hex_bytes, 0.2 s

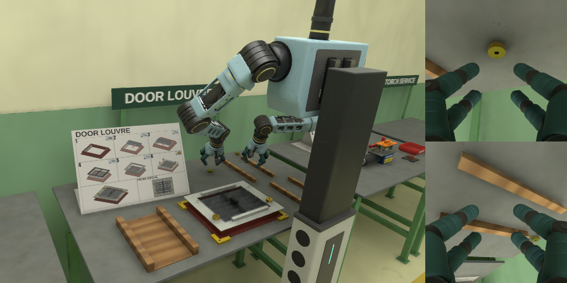R 244 598 1387, -1 91 41, -91 -18 38, 37, tips 18 -27 131, 19 27 131, -19 26 131, -19 -26 131. L 47 619 1401, -9 85 52, -98 0 -17, 37, tips 19 27 131, 19 -26 131, -19 -26 131, -19 26 131. Base. Camera 685, 3 35 94, 100 -9 0

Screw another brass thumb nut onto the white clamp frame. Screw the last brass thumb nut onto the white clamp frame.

62C8F991871C7AF59CAAB8008008008008008008008008008008008008017F98937FC7FD7F6ABF800800800800800800800800800800800800800800800
